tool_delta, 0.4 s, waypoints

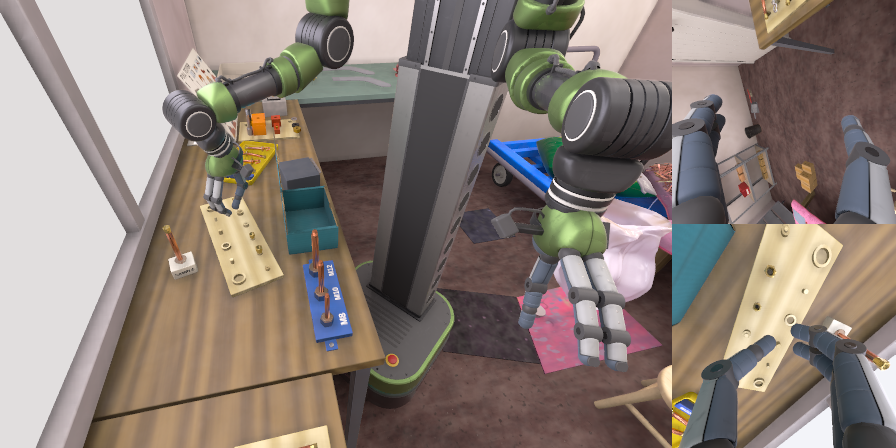R -251 470 603, -7 98 -16, -50 -17 -85, 17, tips 0 -18 145, 12 16 146, -12 17 146. L 260 329 194, -13 70 -70, 13 71 69, 126, tips 0 75 145, 12 -74 147, -12 -74 147. Base. Camera 601, 1 65 76, 100 -1 0

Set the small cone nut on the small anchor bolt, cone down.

R392404511515508438499t500499500i500499500m500500500 L500500500 B500500500
